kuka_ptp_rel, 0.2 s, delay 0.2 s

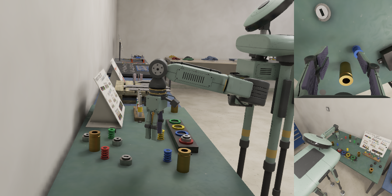R joints -78 102 80 87 -102 -101 20, 681 303 131, -2 0 -100, -52 -85 1, 63. Torso joints 606. Base. Camera 806 1280 485, -9 -97 -22, -100 8 5

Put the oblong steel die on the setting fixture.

PTP_REL {A1 5.96, A2 -1.52, A3 1.59, A4 -8.29, A5 2.43, A6 1.26, A7 15.61}
